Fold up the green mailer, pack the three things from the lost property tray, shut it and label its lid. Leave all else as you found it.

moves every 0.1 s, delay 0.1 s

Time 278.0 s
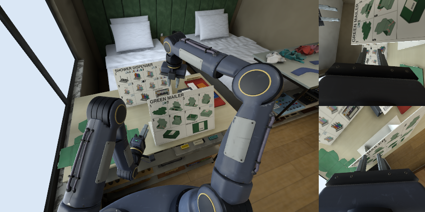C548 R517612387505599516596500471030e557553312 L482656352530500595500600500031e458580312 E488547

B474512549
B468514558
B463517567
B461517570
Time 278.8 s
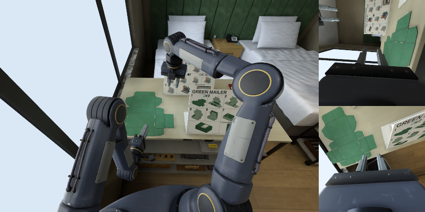C548 R517612387505599516596500471030e556553312 L482656352530500595500600500031e457580311 E488547

B468514558
B474512549
B480509537
B486507525
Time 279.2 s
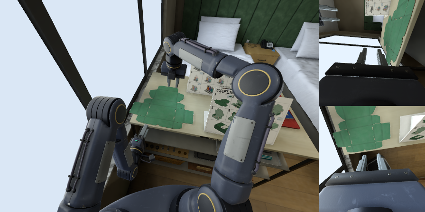C547 R517612388505598516596500471030e558553314 L482655353530500595500600500031e459580314 E488547

B493504512
hold
hold
hold
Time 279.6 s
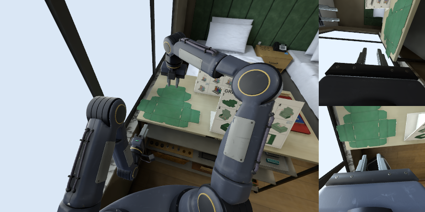C547 R517612388505599516596500471030e559553314 L482656353530500595500600500031e460580315 E488547

hold
hold
hold
hold
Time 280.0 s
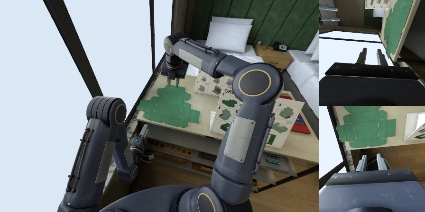C548 R517612387505599516596500471030e558553313 L482656353530500595500600500031e460580314 E488547

R500500499 L500500499
R500506499e499507501 L500506499e500507500
R499514498e499516501 L499514499e499515500
R499520498e500522501 L499520499e499521500
R500522499e500523501 L499522499e500523501
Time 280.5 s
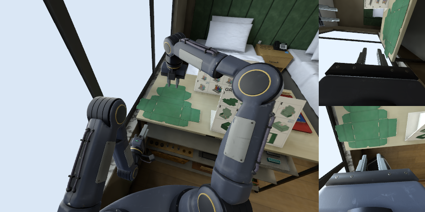C547 R517612387505599516596500471030e558552313 L482656353530500595500600500031e460579315 E488547

R500518499e499521501 L500519499e500520500
R499513498e499517501 L500513499e499514499
L500505499
hold
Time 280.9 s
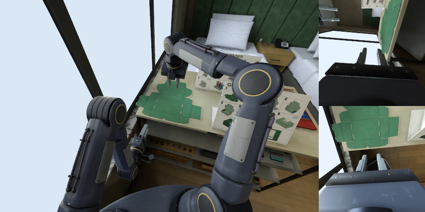C548 R517612387505599516596500471030e559553313 L482655353530500595500600500031e460579314 E488547

R500499499
hold
hold
R501517511 L514512504
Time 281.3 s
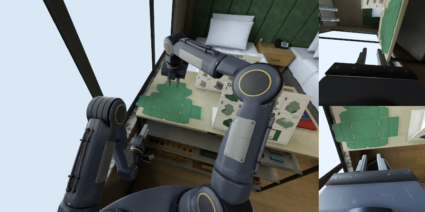C548 R517612387505599516596500471030e559553313 L482656353530500595500600500031e460580314 E488547

R503535522 L529524509
R505544528 L535530512
R505542527 L534529511500499500500
R504540525 L533528509
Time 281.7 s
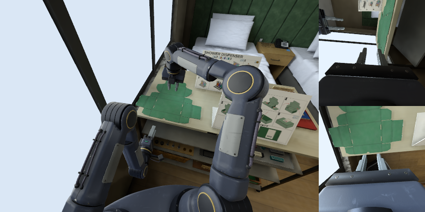C548 R519627397505599516596500471030e557559320 L494666357529500596500600500031e466588317 E488547

R504539525 L533527509
R504541526 L534529510
R504541526 L531526510
R504541526501499500500e493537523 L519515505e507518500
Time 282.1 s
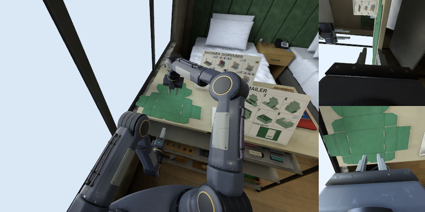C548 R521648411505599516596500471030e553574332 L511680362529500596500600500031e478604317 E488547

R504537525 L505505501
R502521514
R500507503
L499498498
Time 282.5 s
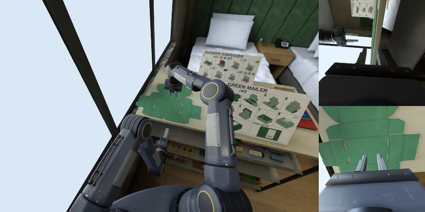C548 R522658418505599516596500471030e551583338 L512681363529500596500600500031e478606317 E488547

hold
hold
R499498499
hold
L499500499
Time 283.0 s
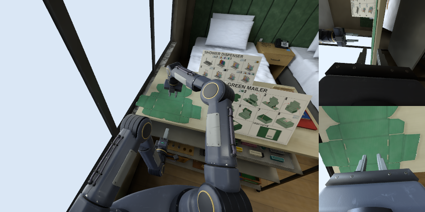C548 R522658418505598517596500471030e551583338 L512681363529500596500600500031e478605317 E488547

hold
hold
L499499499
hold
R499507501 L499500499
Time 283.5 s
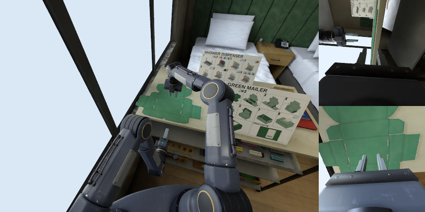C548 R522658418505598517596500471030e551583338 L512681363529500596500600500031e478606317 E488547

R498520505 L500502500
R498530508 L500503500
R498532509 L500503500
R498532508 L500503500
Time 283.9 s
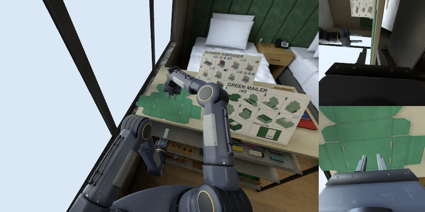C548 R522669421505599516596500471030e548592341 L512683363529500596500600500031e478607317 E488547

R497531508 L500503500500499500500
R498528506 L500503501
R498520502 L500501503
R500514499 L500500504
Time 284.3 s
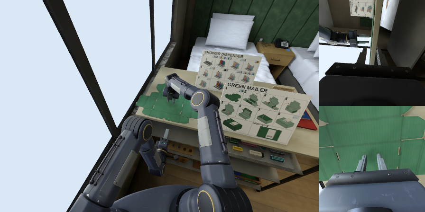C548 R521681424505599516596500471030e545600344 L512684364528500596500600500031e479608317 E488547

R500511499 L501499504
R500508498 L501499504
L501500505
R499509497 L501500505
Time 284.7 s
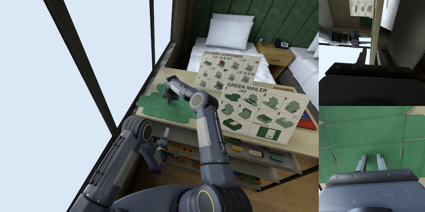C547 R521683425505598517596500471030e545602345 L513684367528500596500600500031e478608318 E488547

R499509493 L501499504
R498509488 L501499505
R496509480 L501499505
R495509473e512487496 L501499504
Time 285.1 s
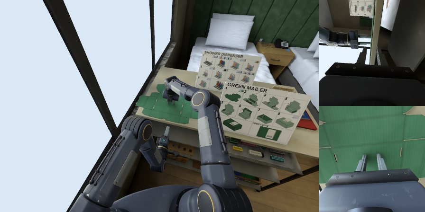C548 R521683422505598519596500471030e547598343 L514684369528500596500600500031e478608318 E488547

R494509468 L501499504
R494509466 L501499504
R493509464 L501499504
R493509464 L501498504
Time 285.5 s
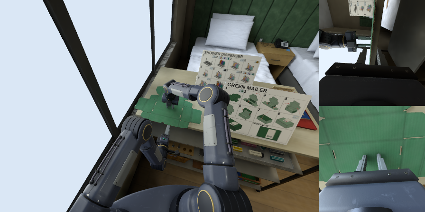C548 R519683410506598519596500471030e551588340 L514684371528500596500600500031e478608318 E488547

R493509465 L501499504
R494509467 L501499505
R495509471 L501499504
R495509475 L501499504
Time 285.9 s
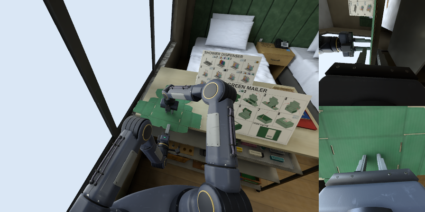C548 R517683400505598519596500472030e552581337 L515684374528500596500600500031e478609318 E488547

R496509480 L501499504
R497509485 L500499503
hold
R499509492 L500499500
